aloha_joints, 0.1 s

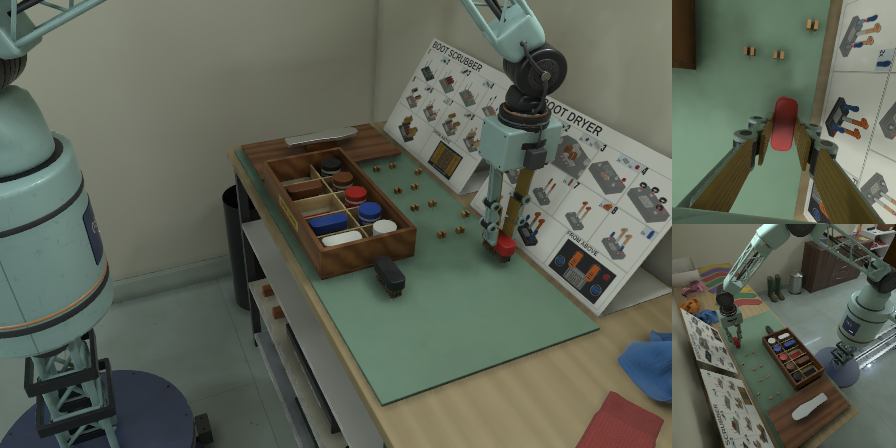R joints 19 59 80 0 40 -107, 903 -298 877, 0 0 -100, 100 -2 0, 33. Torso joints 222. Base. Camera 229 -1028 1525, 32 76 -56, 92 -39 0
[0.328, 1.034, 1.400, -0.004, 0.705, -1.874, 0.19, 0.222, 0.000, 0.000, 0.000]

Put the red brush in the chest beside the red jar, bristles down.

[0.322, 0.984, 1.445, -0.004, 0.710, -1.762, 0.00, 0.222, 0.000, 0.000, 0.000]
